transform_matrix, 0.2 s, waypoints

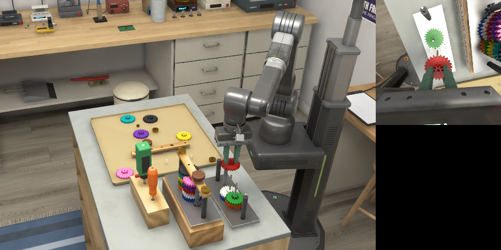R 343 439 161, 0 -1 -100, 100 6 0, 21. Base. Camera 657 1629 1084, -12 -83 -55, -99 12 3
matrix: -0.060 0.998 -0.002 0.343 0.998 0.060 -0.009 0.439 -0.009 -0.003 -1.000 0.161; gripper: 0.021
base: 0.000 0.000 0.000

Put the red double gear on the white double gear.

matrix: -0.051 0.999 -0.006 0.341 0.999 0.051 0.002 0.457 0.002 -0.006 -1.000 0.158; gripper: 0.000
